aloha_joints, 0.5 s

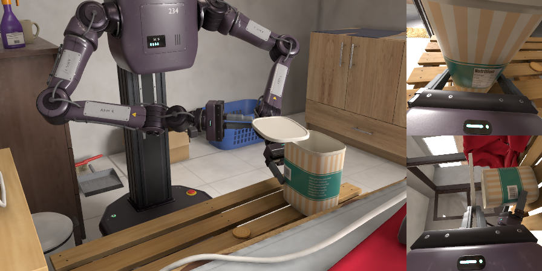R joints 26 36 -70 107 19 -5 -53, 508 74 789, 68 73 0, 0 0 -100, 8. L joints 49 52 -103 93 30 -34 -104, 581 208 615, 88 -10 -47, -12 -99 0, 110. Torso joints 563. Camera 1361 -563 1143, -81 47 -35, 50 86 -2
[0.856, 0.901, -1.805, 1.631, 0.519, -0.600, -1.821, 1.00, 0.451, 0.627, -1.227, 1.864, 0.324, -0.085, -0.930, 0.08, 0.563]

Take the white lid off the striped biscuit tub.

[0.856, 0.899, -1.805, 1.628, 0.518, -0.599, -1.820, 1.00, 0.359, 0.713, -1.234, 1.982, 0.448, -0.121, -1.003, 0.00, 0.564]
